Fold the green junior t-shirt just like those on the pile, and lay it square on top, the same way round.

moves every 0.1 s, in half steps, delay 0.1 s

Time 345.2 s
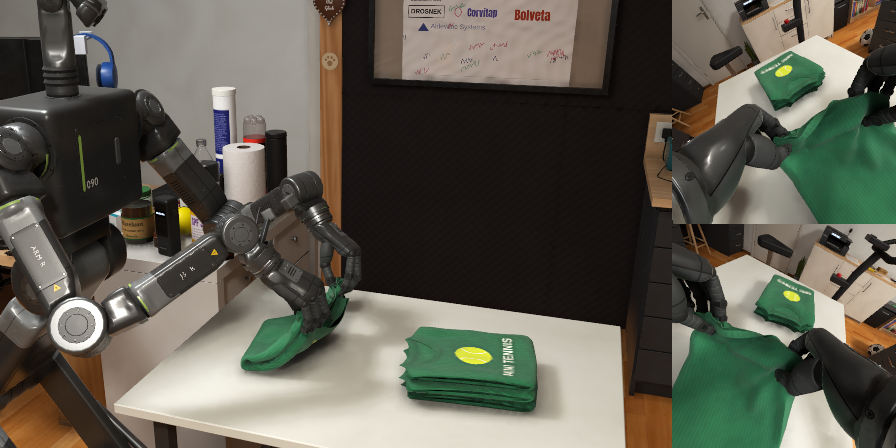C518 R485650576510596526595498470005t516541622i520561625m504560625r487554622l472556609e392637536 L498649607491595471406502535000t516456622i520442626m504444624r487449621l473447609e434641681

R493458503499500492500 L491456504499500494500
R494456501499502492500 L493454503499500492500
R496456500499502492500 L492454501499500492500
R496456500498500490500 L494452501497500493500
R496454502498500490500 L496450502497498493500
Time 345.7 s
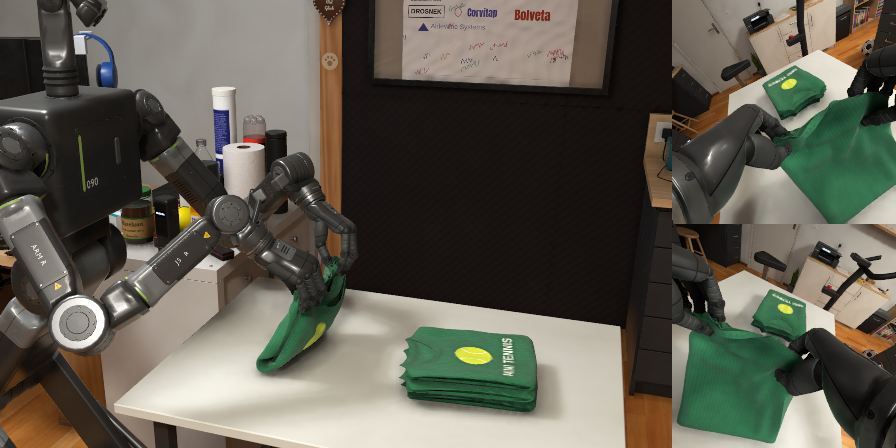C518 R484639576518595525595490469005t516541622i520561625m504560626r487554622l472556609e394636535 L497637607497595470406508534000t516456622i520442626m504444624r487449621l473447609e436640681

R497454499495502489500 L496448502497498488500
R500452500495502489500e512486493 L496448500497500488500
R500452500497500488500 L496448500495500489500
R502452499497500488500 L497448499495498489500
R502456499497502488500l500499500 L496452500497498488500
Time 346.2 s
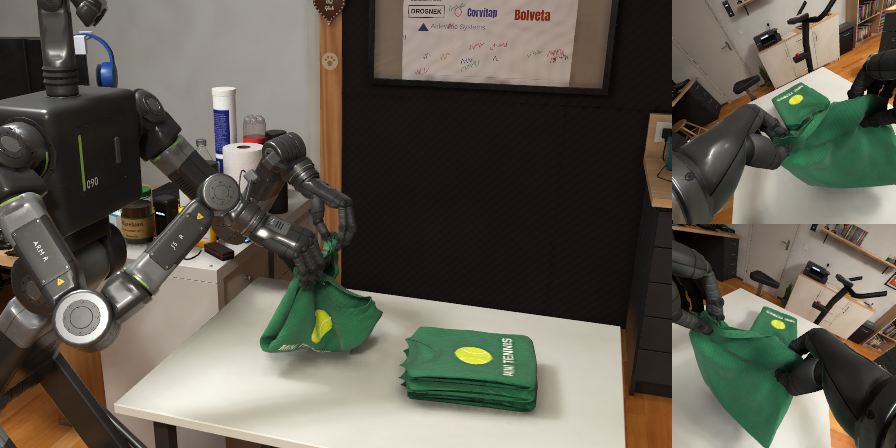C518 R484629576527594522593481469005t517541622i520561626m504560626r487554622l472556609e396634534 L497625607506594467407518533000t516456622i520442626m504444624r487449621l473447609e439638680

R504458498496502486500 L498454501496500486500
R504462498494500487500 L498458501494500487500
R504466498494500487500 L498462501494500487500
R505468498496500486500 L499464498496500486500
R509472496496500486500 L505468498496500486500
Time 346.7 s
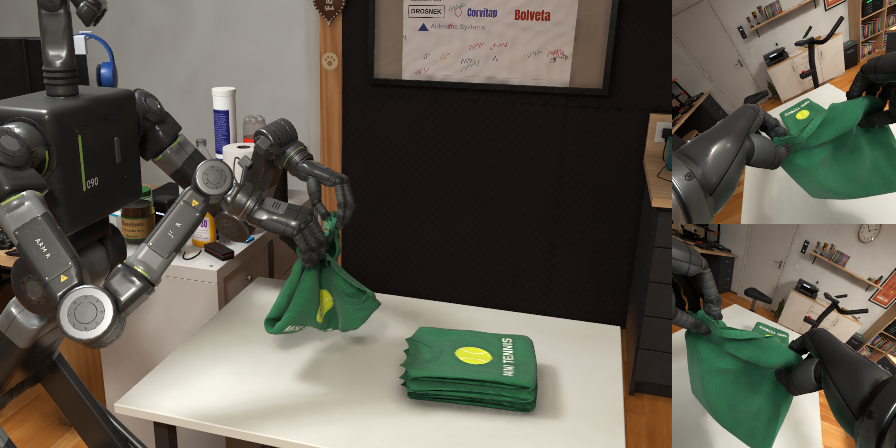C518 R486619575537591518590469469004t517542622i520561626m504560626r487554622l472555609e398631534 L497615607517591463410530531000t516456622i520442626m504444624r487449621l473447609e441636680

R513474494495500485500 L511470495494500485500
R515476494495500485500 L515474495494500485500
R513478494496500486500 L517476495495500485500
R515478494494500487500 L518476492496498486500
R515482494495500489500t502523489 L516480493494500487500
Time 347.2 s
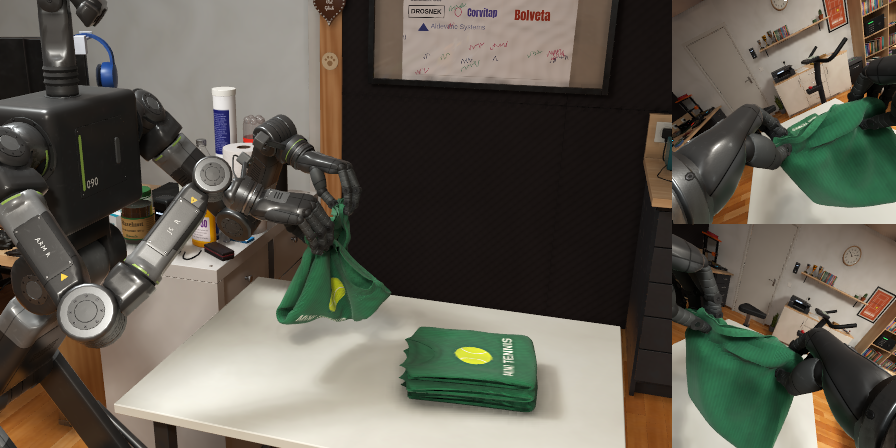C518 R491612573549586514585456471004t517542622i520561626m504561626r487554622l472555609e399630533 L502607605530586459415543529000t516456622i520442626m504444624r487449621l473447609e442634679

R509488496499500492500 L511488495496500491500
hold
hold
hold
hold
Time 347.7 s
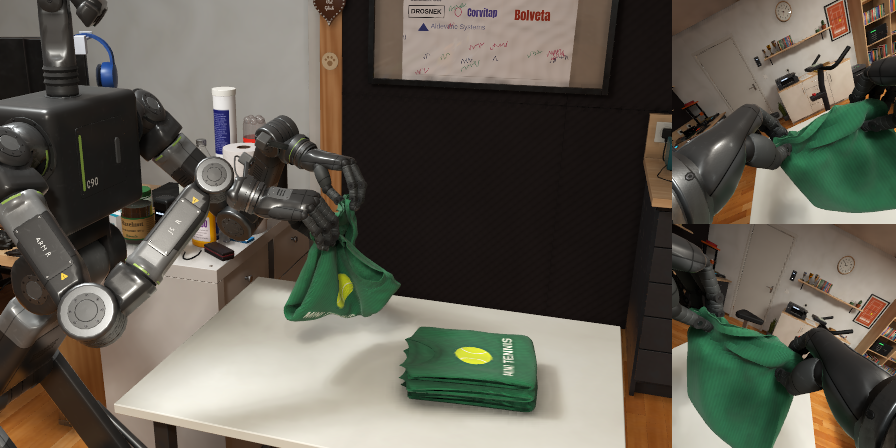C518 R493611573552584514584453471004t517542622i520562626m504561626r487554622l472555609e399630533 L504606605533584458417547529000t516456622i520442626m504444624r487449621l473447609e442635679

hold
L496498500
hold
hold
hold
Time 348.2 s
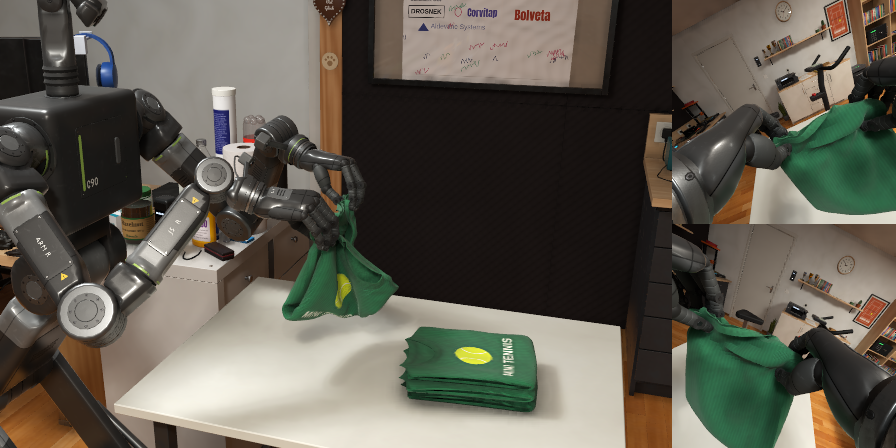C518 R493611573552584514584453471004t517542622i520562626m504561626r487554622l472555609e399630533 L504606605533584458417547529000t516456622i520442626m504444624r487449621l473447609e442635679

hold
hold
hold
hold
hold
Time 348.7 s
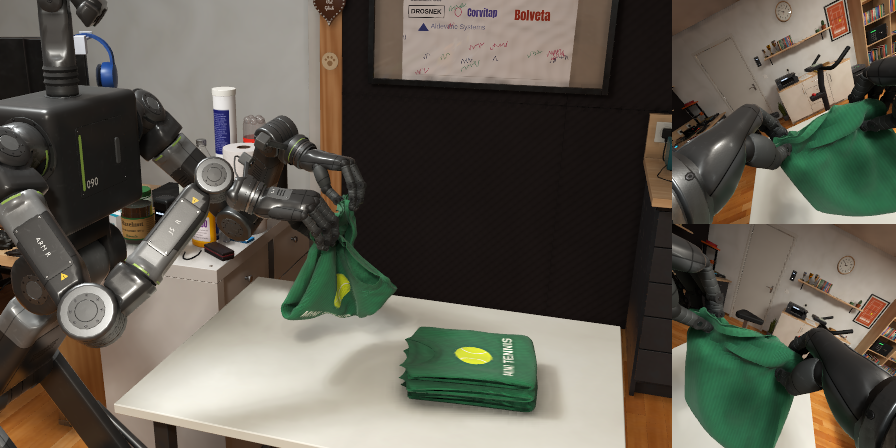C518 R493611573552584514584453471004t517542622i520562626m504561626r487554622l472555609e399630533 L504606605533584458417547529000t516456622i520442626m504444624r487449621l473447609e442635679

hold
hold
hold
hold
hold
hold
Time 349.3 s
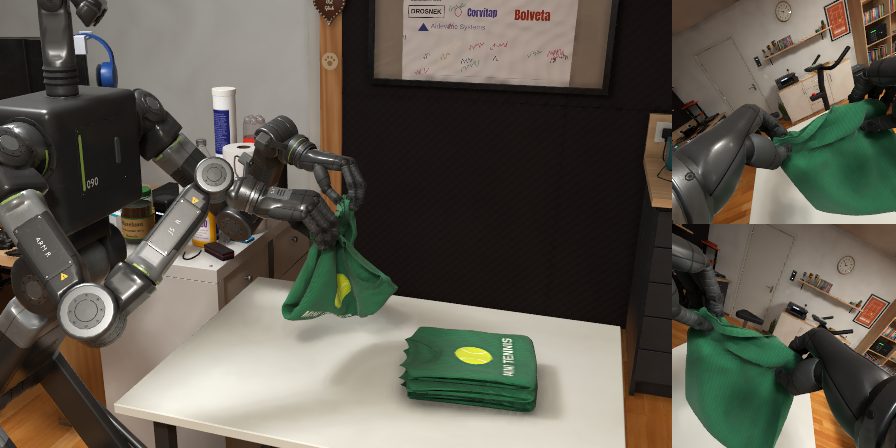C518 R493611573552584514584453471004t517542622i520562626m504561626r487554622l472555609e399630533 L504606605533584458417547529000t516456622i520442626m504444624r487449621l473447609e442635679

hold
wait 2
R496498502498500501500 L496506502498500501500
R495498504495502502500 L494516501496500502500
R494498507494500501500 L492522501496500502500
R494498507494500501500 L493522503495500502500
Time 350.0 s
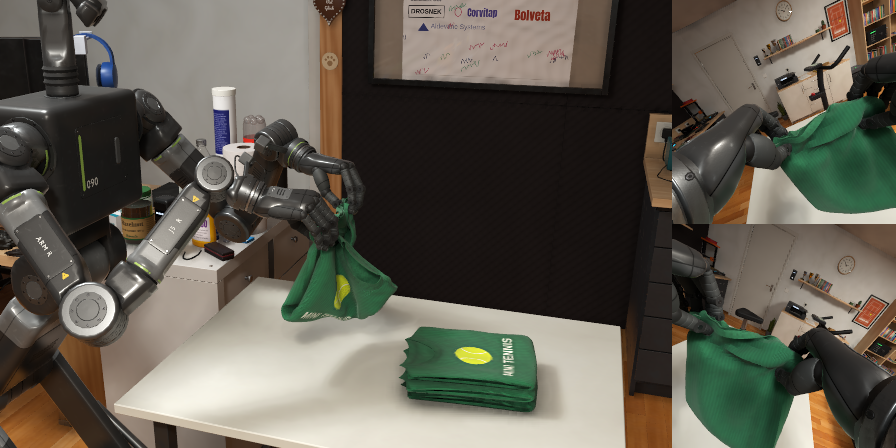C518 R492611573551585512584453472004t517542622i520562626m504561626r487554622l472555609e399630533 L503608605532584456416547528000t516456622i520442626m504444624r487449621l473447609e440636680

R493500505494500501500 L493524503495500502500
R492498506495500502500 L493524503494500501500
R492500506495500502500 L492526501494500501500
R493500505495500502500 L490528502495500502500
R494500507494500501500 L490528502495500502500
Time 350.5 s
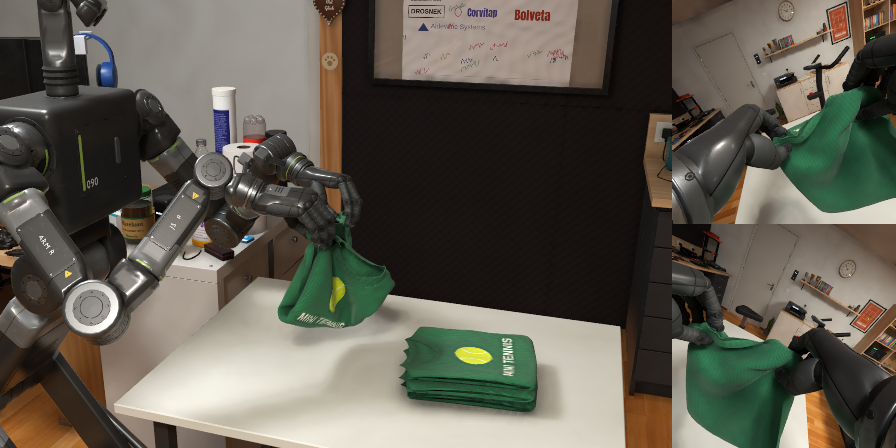C518 R491612575550587507585453475004t517542622i520562626m504561626r487554622l472555609e401629534 L501616605530582451415547525000t516456622i520442626m504444624r487449621l473447609e433642683

R492500508494500501500 L493528503492500501500
R492500508495500502500 L493526503492500501500
R493498505495500502500 L493526503495500502500
R493498505495500502500 L492524501496500502500
R493500505494500501500 L492524501495500502500
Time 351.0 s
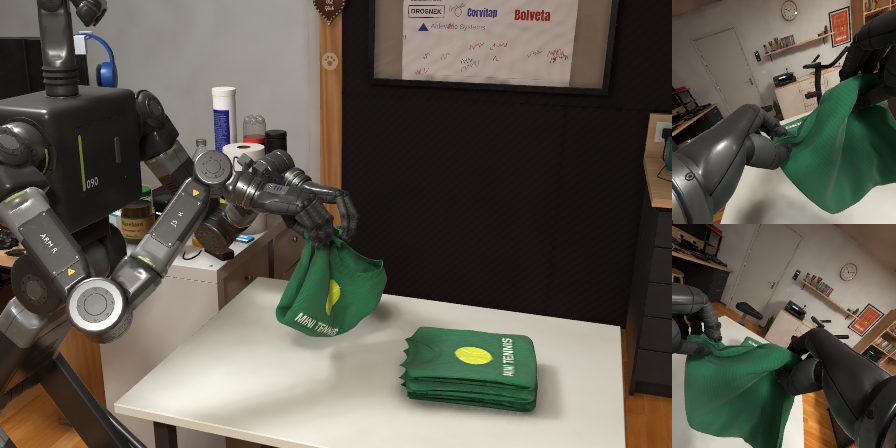C518 R490612576548588502586454477004t517542622i520562626m504561626r487554622l472555609e401629534 L500623606529580447414546523000t516456622i520442626m504444624r487449621l473447609e427645685

R493498505494500501500 L492522501494500501500
R493498505e507492497 L492520501496500500500
R495496504498500501500e505494496 L494512501498500501500
hold
R497498499
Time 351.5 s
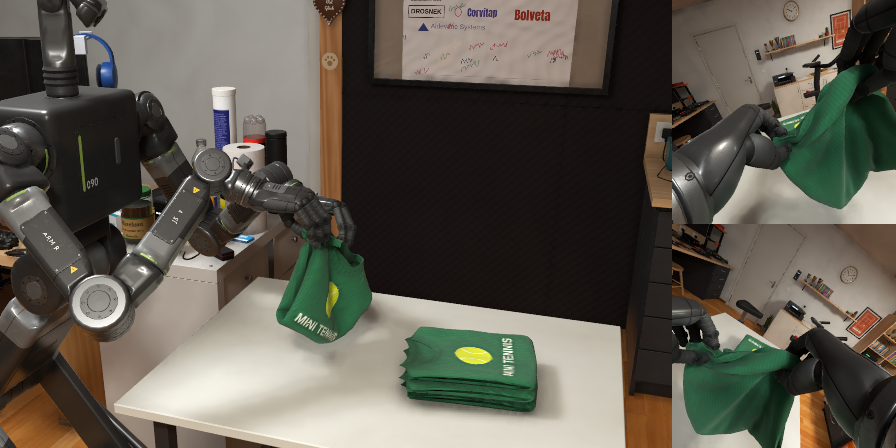C518 R489613577547588499586454479004t517542622i520562626m504561626r487554622l472555609e403628534 L499628606528578444414546521000t516456622i520442626m504444624r487449621l473447609e422648687

hold
hold
L498498501
hold
hold
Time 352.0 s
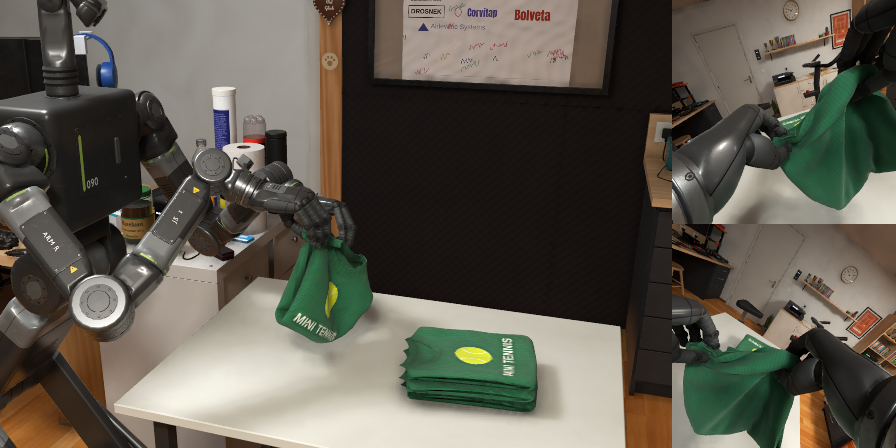C518 R489613577547588499586454479004t517542622i520562626m504561626r487554622l472555609e403628534 L499628606528578444414546521000t516456622i520442626m504444624r487449621l473447609e422647687

hold
hold
hold
hold
R511504504 L511506504
R523512507499500498500 L523514507499500498500
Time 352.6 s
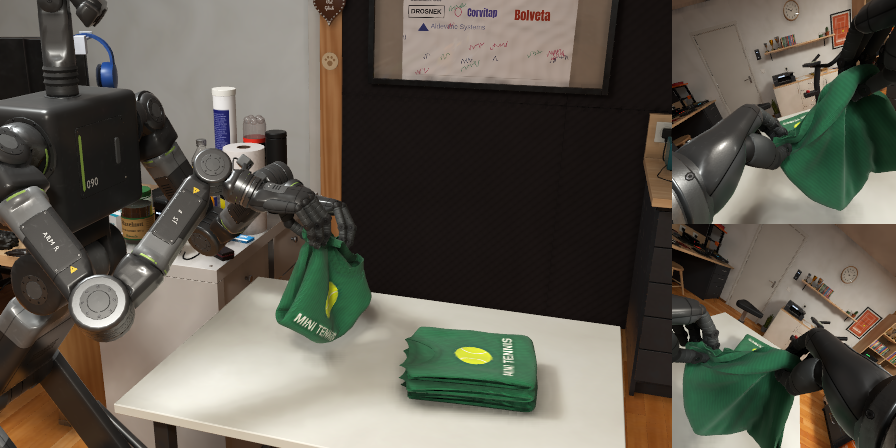C518 R489613577547588499586454479004t517542622i520562626m504561626r487554622l472555609e403628534 L499628606528578444414546521000t516456622i520442626m504444624r487449621l473447609e423647687

R526516510 L526518510
R525516511499500498500 L523518512
R521516513 L520518511499498498500
R516516512498500496500 L518518512
R512516512 L515518513499500498500
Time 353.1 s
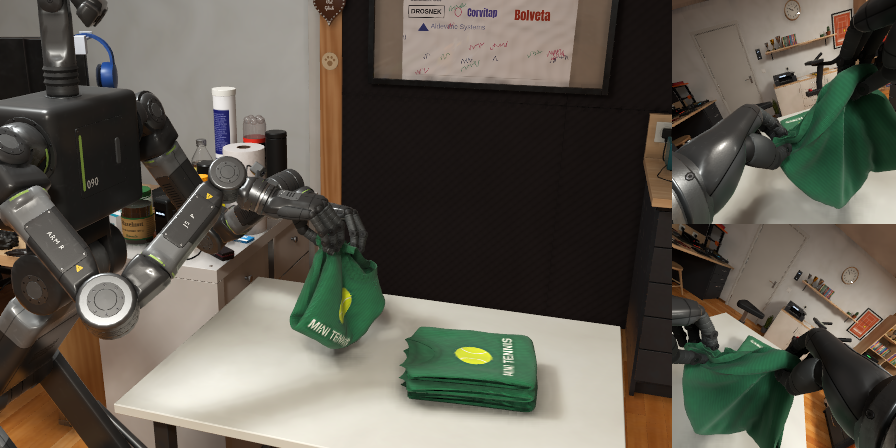C518 R496617580548588499586453479004t517542622i520562626m504561626r487554622l472555609e404628537 L505633608529578444414547521000t516456622i520442626m504444624r487449621l473447609e423647689

R509516511 L510516513498500496500
R507516510501500497500 L507514510
R501514508 L503512507
R493514505500498496500 L495508504501500497500
R483512505 L485506505500498496500
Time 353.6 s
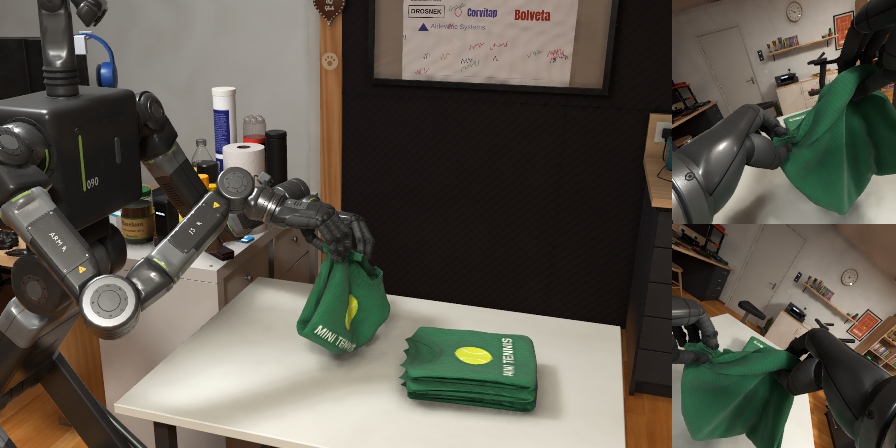C518 R499623583550587498585451480004t517542622i520562626m504561626r487554622l472555609e403631540 L508638611531577444415549520000t516456622i520442626m504444624r487449621l473447609e421647692

R466510508500500496500 L471504508500498496500
R451506513502500495500 L457502512503500497500
R439508516e468522492 L448500516503500497500
R436510517501500497500e468522492 L444502518
R437512517503500497500e465522496 L444504518501500497500e454506529
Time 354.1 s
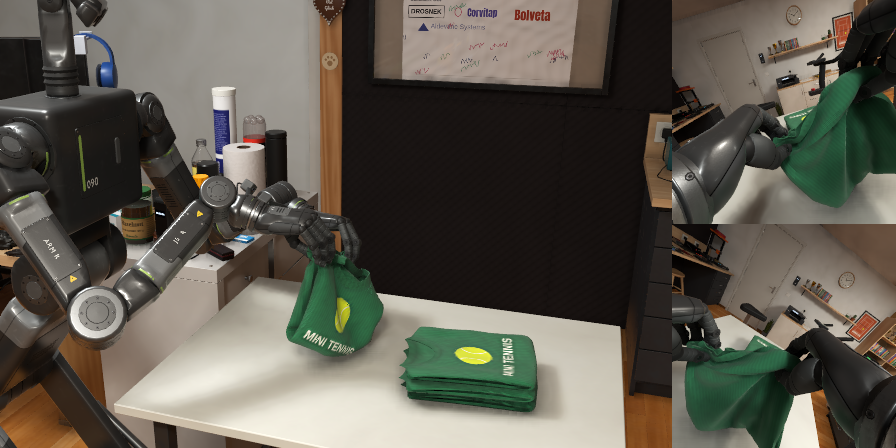C518 R490625586552585499583449480004t517542622i520562626m504561626r487554622l472555609e397635539 L501639614533576445417551520000t516456622i520442626m504444624r487449621l473447609e414649695

R440514513 L448504516503500497500
R446516511501500497500 L453506512503500497500
R449520509503500497500 L456510509503500497500
R452522506503500497500 L456512504
R455524502503500497500 L459512501501500497500
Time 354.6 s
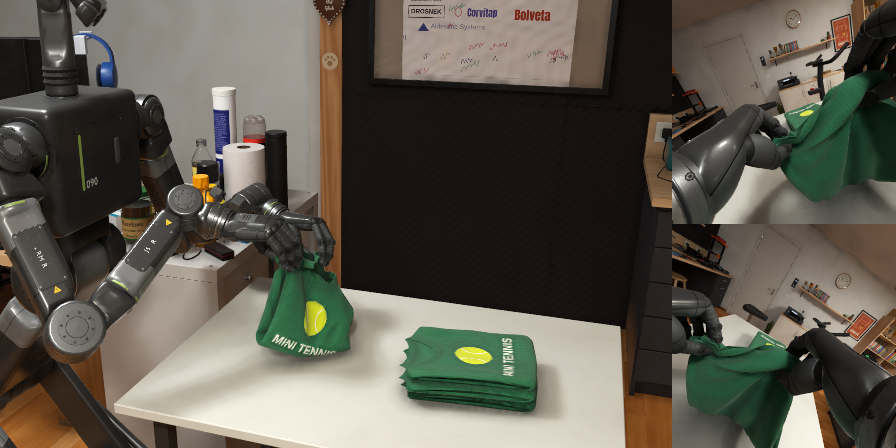C518 R475630589555584501582447479004t517542622i520562626m504561626r487554622l472555609e387641538 L488641618536576446418553521000t516456622i520442626m504444624r487449621l473447609e401651701

R457524501 L461512500503500497500
R458524499501498497500 L463512501503500497500
R462524497e460508483 L465512500
R464526498502500499500e460506485 L466514497501500497500
R464526498504500498500e460506489 L468514497
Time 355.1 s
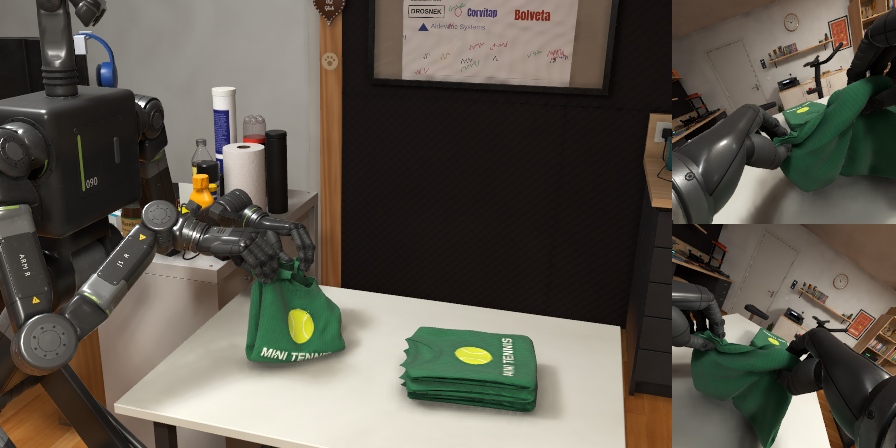C518 R462637590557582503581445479004t517542622i520562626m504561626r487554622l472555609e373646535 L477644619538576448419555522000t516456622i520442626m504444624r487449621l473447609e388652702

R469524498 L472512497502500499500
R482514499 L482508499502500499500
R495504498
hold
R502500499
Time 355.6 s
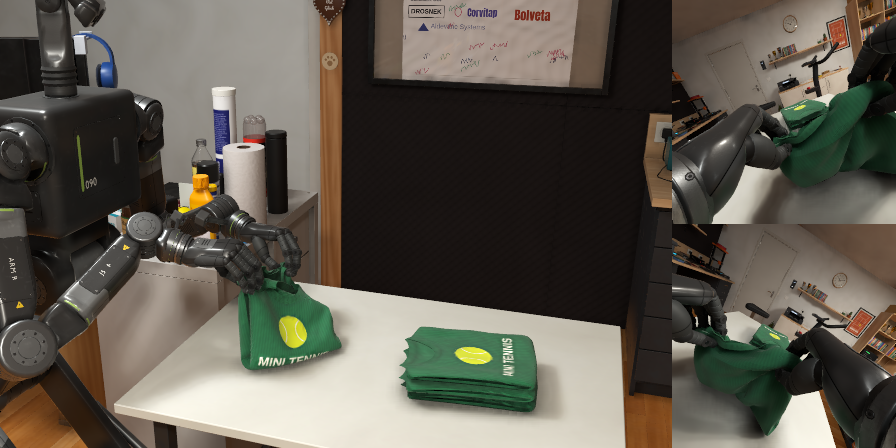C518 R457641590558582504580444478004t517542622i520562626m504561626r487554622l472555609e368647533 L471647619539576449420556522000t516456622i520442626m504444624r487449621l473447609e383652702

hold
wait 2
R504500498 L504500498
L505500498
hold
R502498499
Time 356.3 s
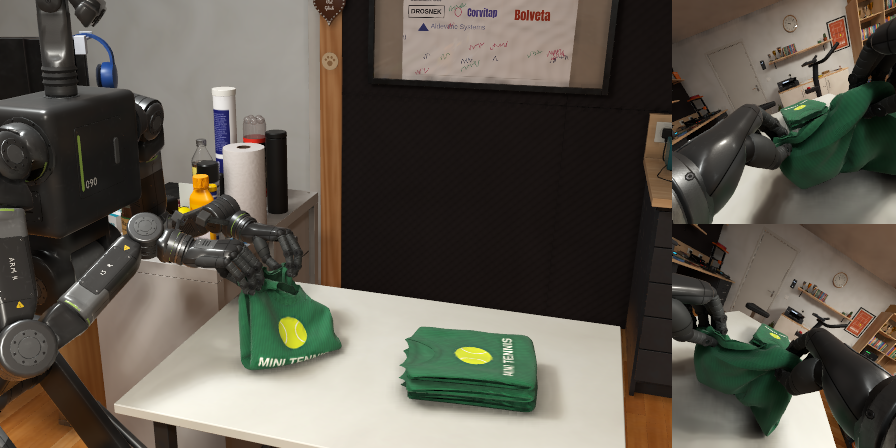C518 R457641589557582504580445478004t517542622i520562626m504561626r487554622l472555609e368647533 L472647619539576449420556522000t516456622i520442626m504444624r487449621l473447609e383653701

hold
hold
R501496488 L494500492
R503494477500498500500 L487500486501502502500
R504492470502496499500 L483498481
R504492470503494501500 L484498479
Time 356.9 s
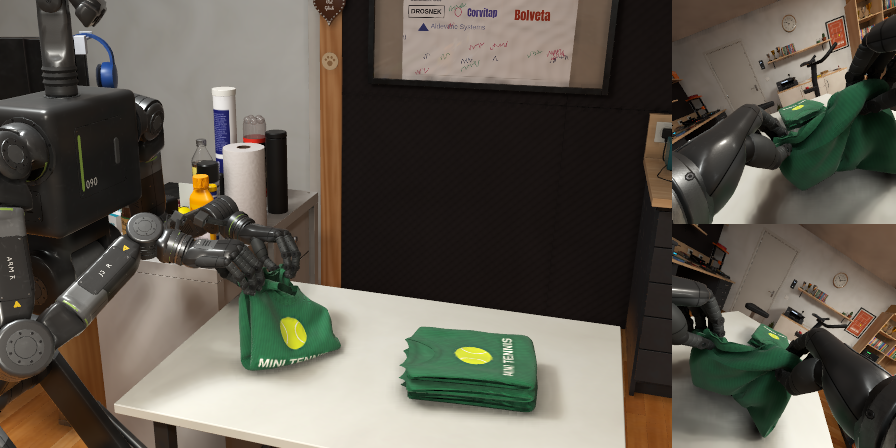C518 R458640586557582505581445479004t517542622i520562626m504561626r487554622l472555609e367645529 L470647616538577448420555523000t516456622i520442626m504444624r487449621l473447609e382653700

R505492467501494502500 L483500477501502502500
R509492466501494502500 L482500475
R513492464503494501500 L483498472501502502500
R514492461503494501500 L482500469501504502500
R515494460501494502500e494466457 L485498465501504502500e510504487
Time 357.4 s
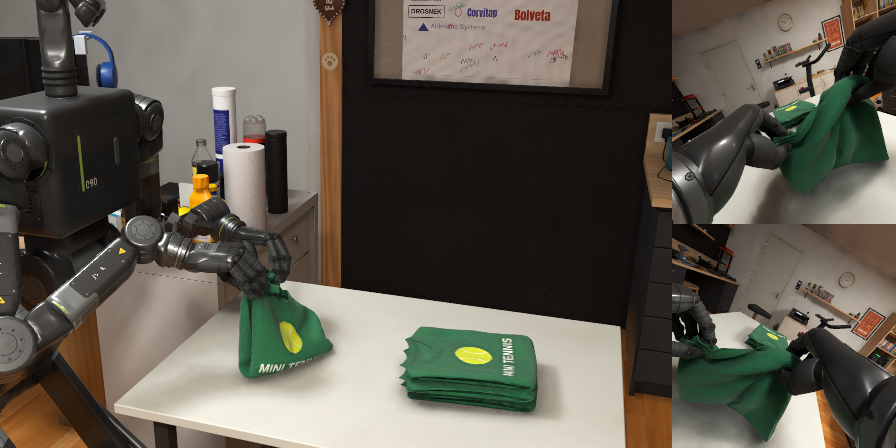C518 R460638577556582510582446483004t517542622i520562626m504561626r487554622l472555609e365639520 L465647609536578448420554525000t516456622i520442626m504444624r487449621l473447609e380655694

R518496461501494502500e497464458 L487500464e520502491
R522498462501494502500 L488500464502502504500e520504485
R524498461501494502500 L490500463502504504500e521504484
R525498463503492501500 L492500462501504502500e530502489
R527500466503492501500 L493500464501504502500e537502495
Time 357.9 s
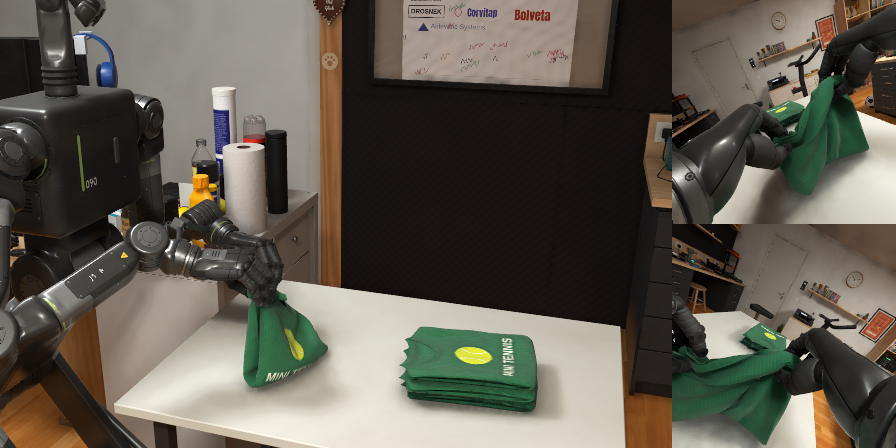C518 R465638567554583514584448487004t517542622i520562626m504561626r487554622l472555609e364630510 L462647599533579448419552528000t516456622i520442626m504444624r487449621l473447609e385655690

R527500471501494502500 L494502467501504502500e537502495
R527498471501496502500 L497502469501504502500e529502487
R525500473501496502500 L500502470501504502500e523502483
R525500478501494502500 L501500471e523500483
R524500481 L499500474499502503500e525498487
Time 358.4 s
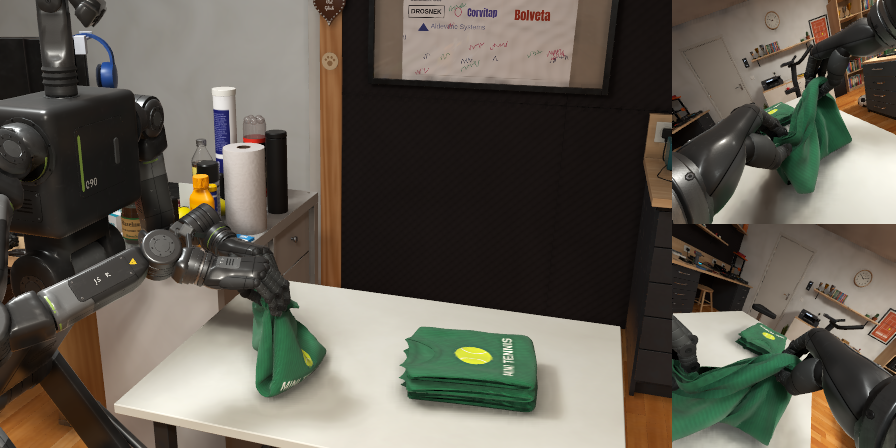C518 R471638561552584517586449490004t518542622i520562626m504561626r487554622l472555609e365625506 L461648592530580448419551530000t516456622i520442626m504444624r487449621l473447609e392656687

R521500484501496502500 L501500478e524498490
R513500490 L501500487501502502500
L500500496500502500500
hold
L499498503
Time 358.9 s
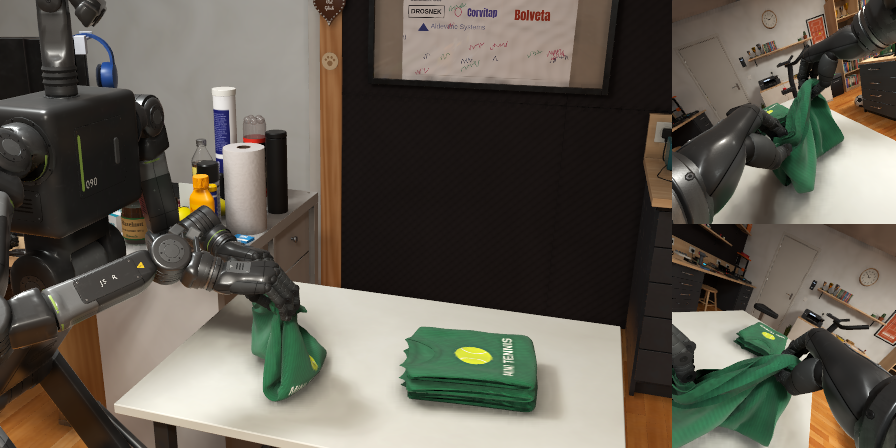C518 R475639558550584519586450492004t518542622i520562626m504560626r487554622l472555609e367622504 L461648587529580447419550531000t516456622i520442626m504444624r487449621l473447609e396656685

hold
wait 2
R502498504 L502500504
L501500506
R500498504
hold
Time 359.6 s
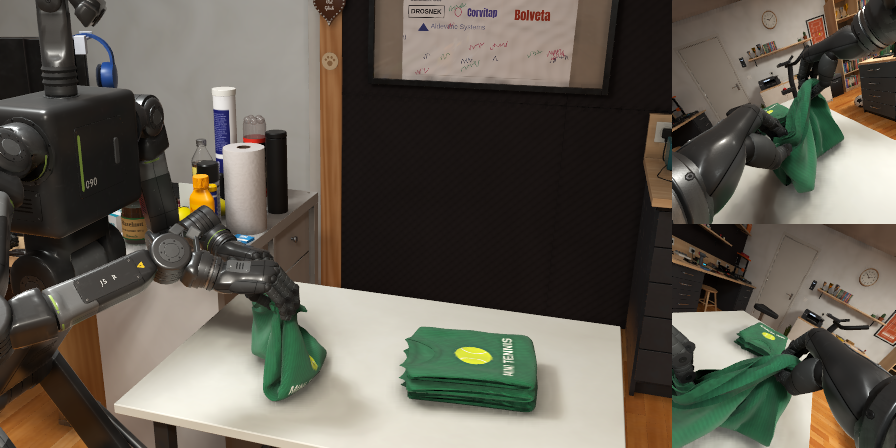C518 R475638558550584519586450492004t518542622i520562626m504560626r487554622l472555609e367622504 L461648588529580447419550531000t516456622i520442626m504444624r487449621l473447609e396655686

R501498502
hold
R495500502 L499500503
R485502506502502499500 L492504508502498499500
R475506509502504499500 L488506512
R472508510502504499500 L485506515
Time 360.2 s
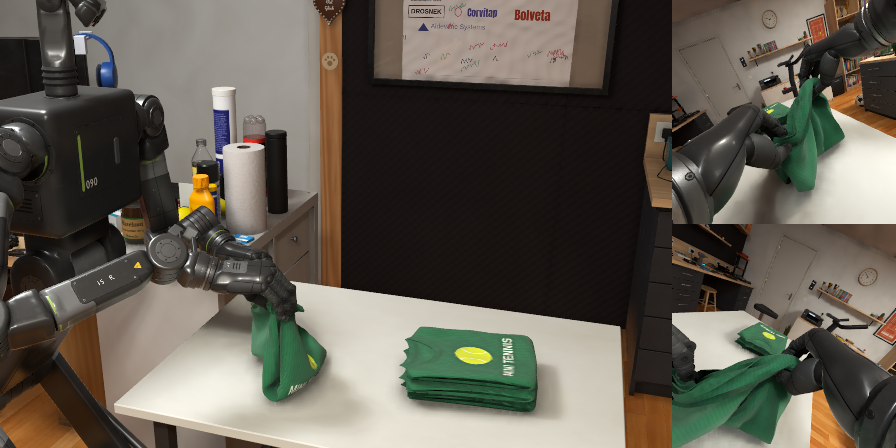C518 R473639559551584519586450491004t518542622i520562626m504560626r487554622l472555609e366623504 L460649589529580448419550531000t516456622i520442626m504444624r487449621l473447609e395656686

R471508508502504499500 L485508515502500499500
R470510511502504499500 L485510515
R468514512503504501500 L483510516502498499500
R466514513503504501500 L483512516502498499500
R464516512502506499500 L481512517502498499500
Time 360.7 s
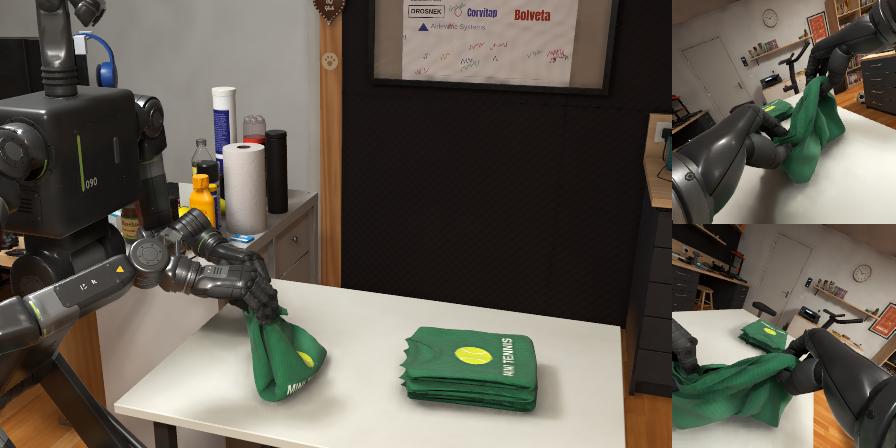C518 R464642561552583519586450486004t518542622i520562626m504560626r487554622l472555609e357627506 L455652593530581450419550531000t516456622i520442626m504444624r487449621l473447609e388655691

R460520513502506499500 L481514517504498498500
R461522515502506499500 L479516518504498498500
R461522515503506501500 L481516517
R461524515503506501500 L481516517502498499500
R461526515503506501500e462512512 L483518516503496501500
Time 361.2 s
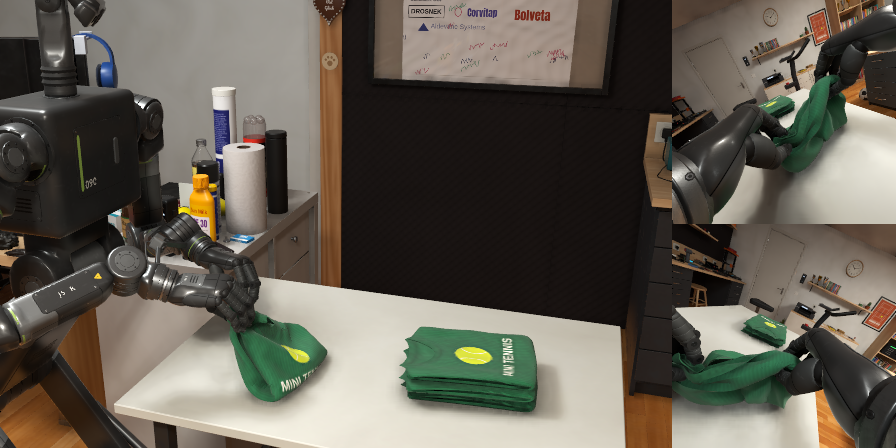C518 R454647564553583518585450481004t517542622i520562626m504560626r487554622l472555609e349631509 L450656597532582452419550531000t516456622i520442626m504444624r487449621l473447609e382654694

R463530514501506502500e464510513 L482518514503496501500
R463530514501506502500 L484516514503498501500
R466530513501506502500 L484516514503498501500
R468532512499506503500 L486518513503498501500
R472530510499504503500 L488516512503498501500
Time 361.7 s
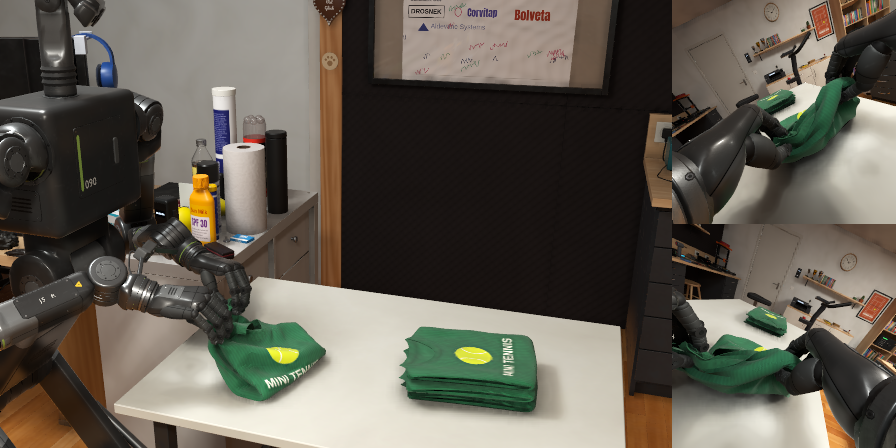C518 R444655568553583516584451476004t517542622i520562626m504561626r487554622l472555609e339634514 L445660601533583455418549530000t516456622i520442626m504444624r487449621l473447609e374653697

R474528509501504502500 L489516509503498501500
R476528510501504502500 L491516508503496501500e484496507
R478526510501504502500 L491514508e485496506
R480524509501504502500 L492512508501498502500
R482524508501504502500 L492512506
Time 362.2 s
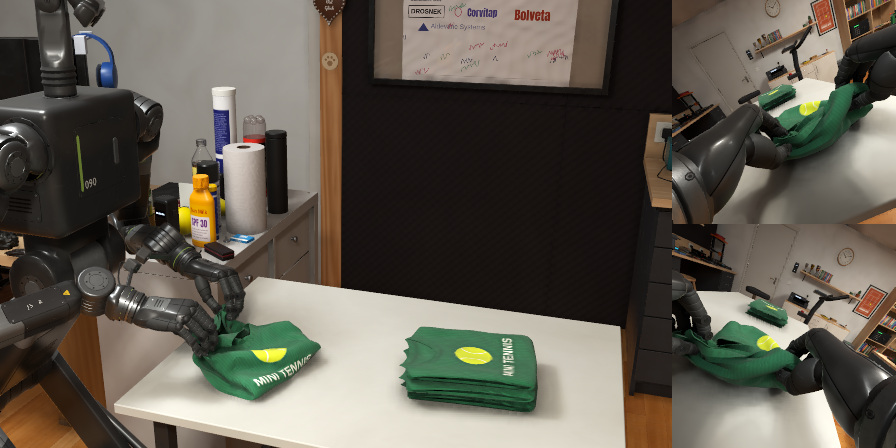C518 R436663570552584514584452473004t517542622i520562626m504561626r487554622l472555609e331636518 L442664603533584457417548529000t516456622i520442626m504444624r487449621l473447609e369651699

R487518506 L495508504
R495508502 L499504503
hold
hold
hold
hold
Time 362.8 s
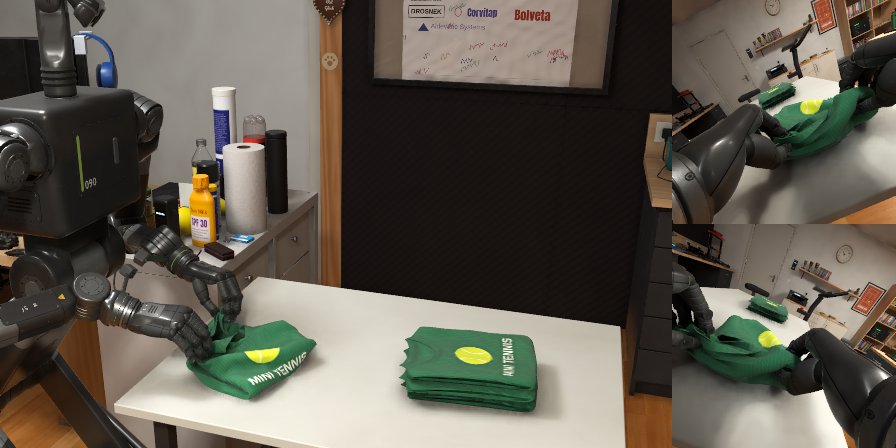C518 R434666571552584514583453471004t517542622i520562626m504561626r487554622l472555609e328637520 L441666604533584457417547529000t516456622i520442626m504444624r487449621l473447609e367651700

hold
R502500499
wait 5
B496500500
B486500500
B473500500
B462500500
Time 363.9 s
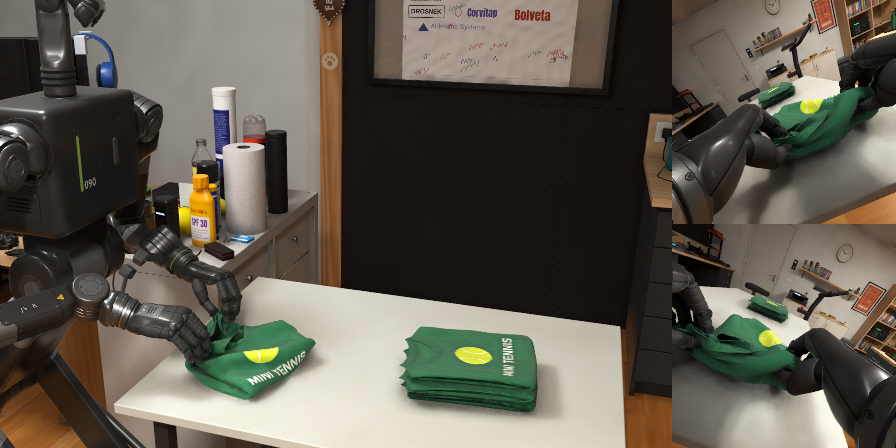C518 R431666571552585514584454471004t517542622i520562626m504561626r487554622l472555609e322637522 L438666605533584457416547529000t516456622i520442626m504444624r487449621l473447609e361651702

B457500500
B459500500
B466500500
B479500500
hold
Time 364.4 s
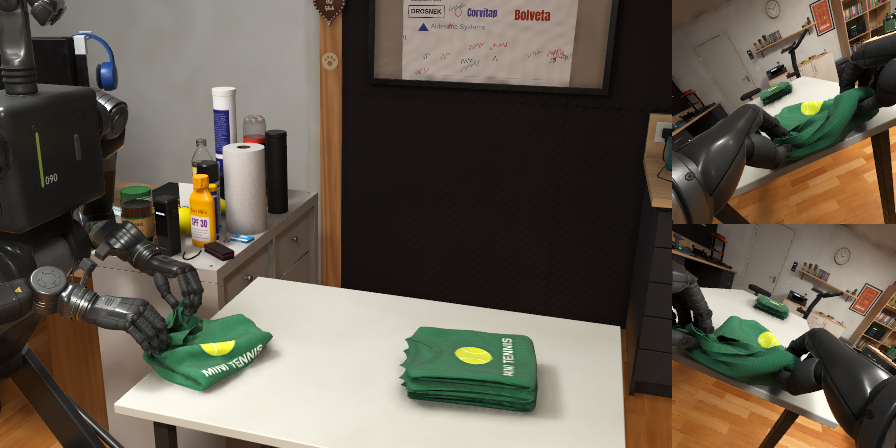C518 R410665579552584514583453471004t517542622i520562626m504561626r487554622l472555609e304637528 L416665612533584457417548529000t516456622i520442626m504444624r487449621l473447609e344651708

hold
hold
hold
hold
hold
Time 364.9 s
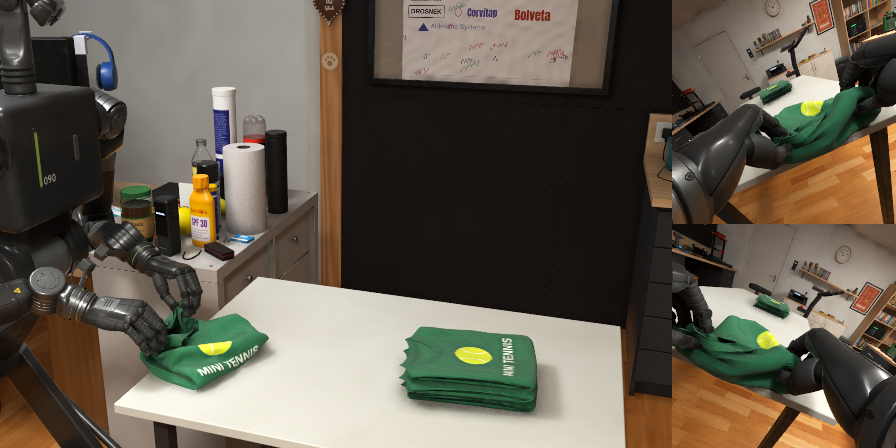C518 R411666578552584514584453471004t517542622i520562626m504561626r487554622l472555609e304637528 L418666612533584457417547529000t516456622i520442626m504444624r487449621l473447609e343651708

hold
hold
hold
hold
hold
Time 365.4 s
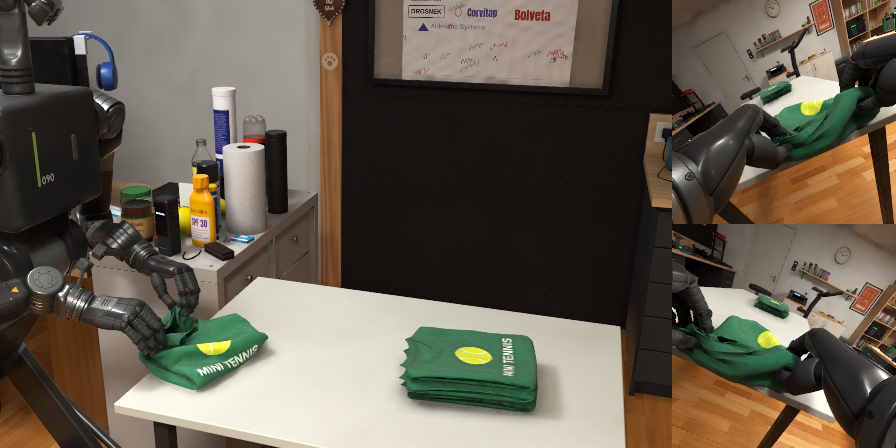C518 R410666578552584514584453471004t517542622i520562626m504561626r487554622l472555609e304637528 L417666612533584457417547529000t516456622i520442626m504444624r487449621l473447609e343651708

R501506502 L499508503499500498500
R501514502499500498500 L498518505498500496500
R500520500498500496500 L496526506498500495500
R500520500498500496500 L496526506497500493500
R500520500 L496526506499498494500
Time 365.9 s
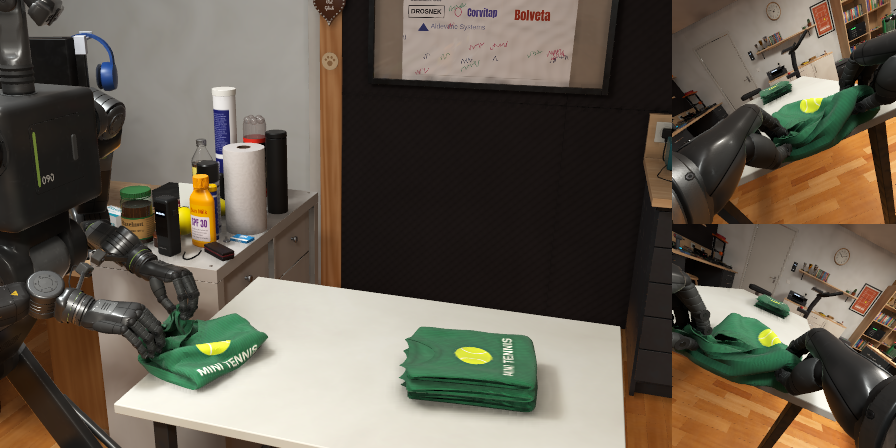C518 R410669579553583513583451472004t517542622i520562626m504561626r487554622l472555609e302638530 L416670613536583456418550528000t516456622i520442626m504444624r487449621l473447609e339649709

R501518502499500498500 L496522506499498494500t503477489
R501512502 L497514503t502484493i500515494m501505498r500499500l500498500
L499506503t500498500i501506498m501500500r500495500l500495500
L501500502t499510502i501499499m500496500r500492500l499492500e508500509
L501500502i500500499m500497500l500494500
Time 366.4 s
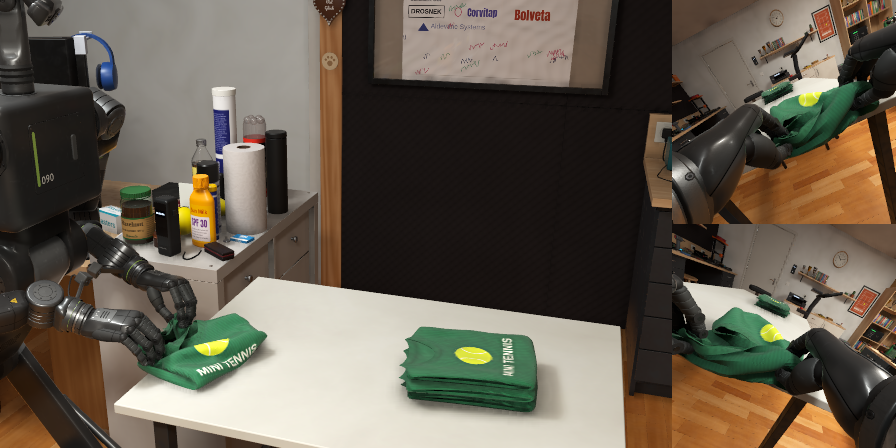C518 R410672579554583513582450472004t517542622i520562626m504561626r487554622l472555609e301638531 L415674614539581456420553527000t516456622i521442626m504444625r487447621l473445609e334648707

L501500502t499514501i500495499m499493500r500492500l500493500
L499502503t500506501i500497501m500497501r500497500l500496500
Lt500506500i500494500m500495500r500494500l500493500
L499500503t500502500i500497500r500497500l500496500
L501500502t500505500i500494500m500494500r500494500l500494500
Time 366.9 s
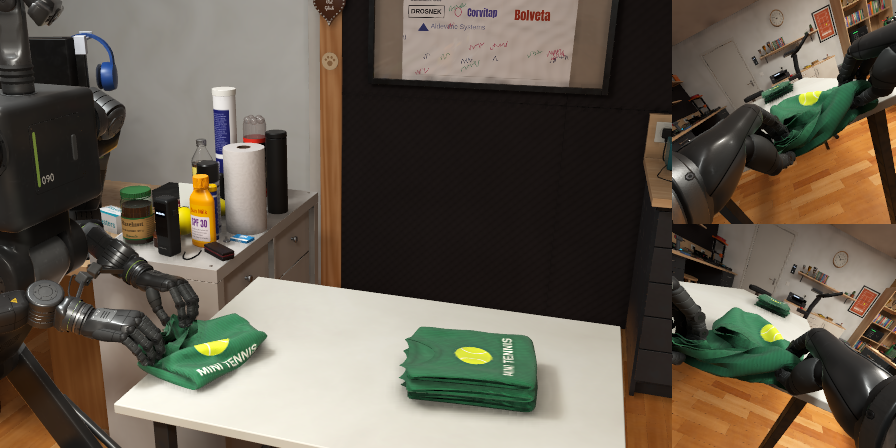C518 R410672579554583513582450472004t517542622i520562626m504561626r487554622l472555609e301638531 L415674614539581456420553527019t515471624i521437625m504436625r487436621l472434609e335648709

L501500502t500502500i500497500m500498500r500497500l500498500
L501502502t500506500i500494500m500495500r500494500l500494500e507498510
L499502503t500502500i500498500m500498500r500498500l500498500e510500513
Lt500507500i500494500m500494500r500494500l500494500e506500508
L497498503m500495500
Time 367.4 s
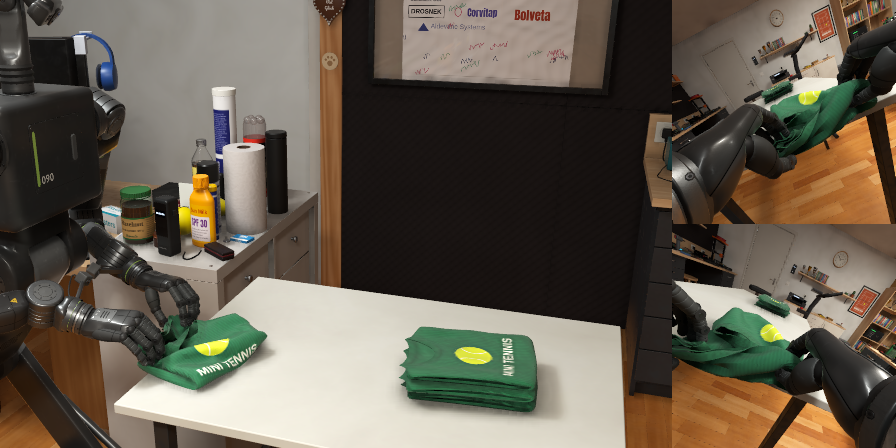C518 R410672579554583513582450472004t517542622i520562626m504561626r487554622l472555609e301638531 L414675615539581456420553527031t515476624i521430625m504430625r487430621l472428609e336648711

R502500499 L487492510496502502500l500496500e500490524
L475488518495504502500e502482540
L478484519495504502500e496482537
L485480515495504504500e491484524
L500476509500502504500
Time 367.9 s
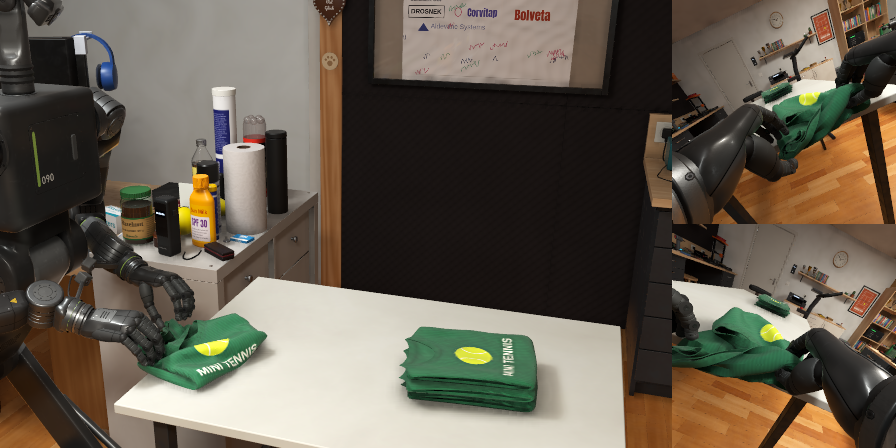C518 R410672579554583513582450472004t517542622i520562626m504561626r487554622l472555609e301638531 L410672617537580453420553527040t515481624i521426625m504426625r487425621l472423609e336645717

L512468503502500505500
L523462498505498507500
L529458496506498508500
L532458493506498508500
L534462492506500508500t500501500i500499500m500499500r500499500l500499500
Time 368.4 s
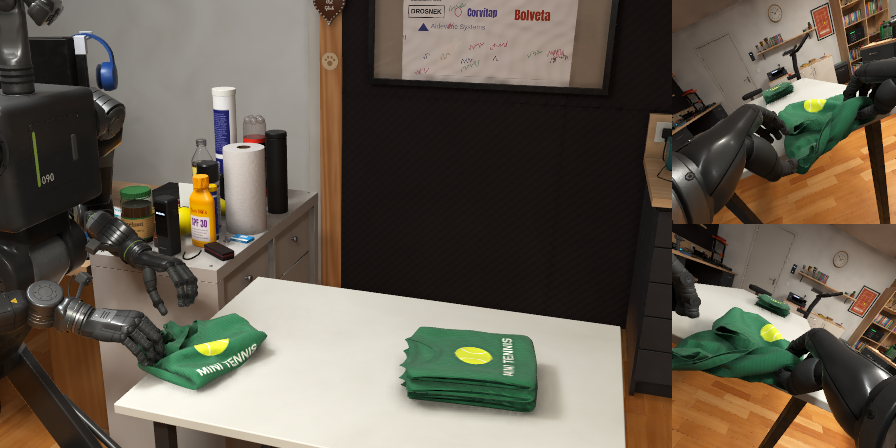C518 R410672579554583513582450472004t517542622i520562626m504561626r487554622l472555609e301638531 L413663618532583455417547528040t515481624i521426625m504426625r487425621l472423609e346648717

L534468492507500510500
L535474489507498512500t500502500i500497500m500498500r500497500l500498500
L536480487507498512500r500498500
L536482487507498512500t500503500i500497500m500498500r500497500l500497500e558518459
L536484488509498511500m500498500
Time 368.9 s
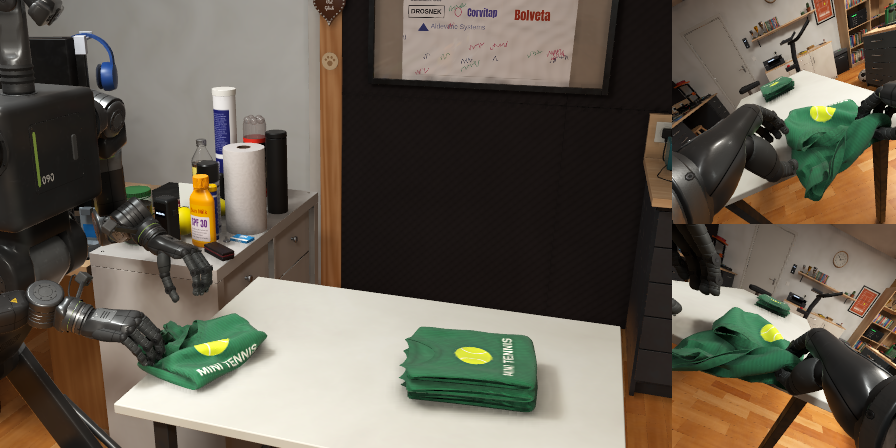C518 R410672579554583513582450472004t517542622i520562626m504561626r487554622l472555609e301638531 L420657616525588460413538530044t515483624i521423625m504424625r487423621l472421609e357652710

L536486488509498511500t501503500i500498500m500497500r500498500l500498500
L537488484507500512500m500498500
L533492485507500510500t500501500
L523496492
L510498498502500504500
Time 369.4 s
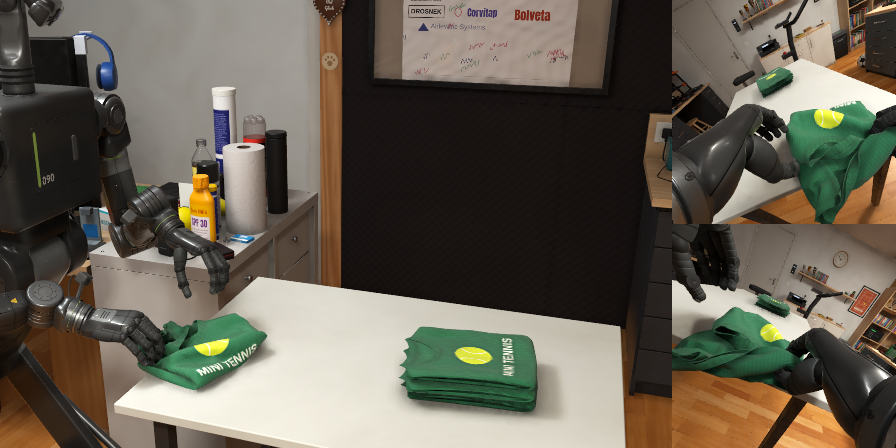C518 R410672579554583513582450472004t517542622i520562626m504561626r487554622l472555609e301638531 L429654612516593467409527532050t515486624i521421625m504421625r487421621l472419610e371655699

hold
hold
hold
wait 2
L504500498
hold
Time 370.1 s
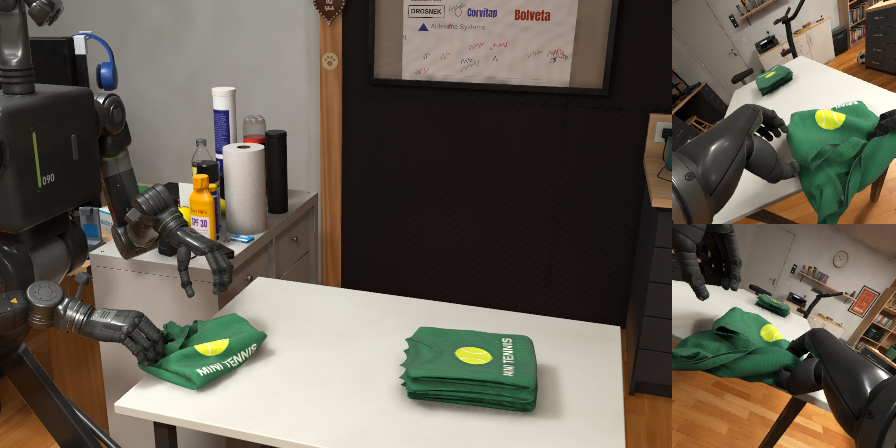C518 R410672579554583513582450472004t517542622i520562626m504561626r487554622l472555609e301638531 L430653612515593468409526532050t515486624i521421625m504421625r487421621l472419610e373655698

hold
hold
L501510497502502499500
L502518495504504498500t500499500
L502524495505506498500m500501500
L503524497507506497500m500500501r500501500
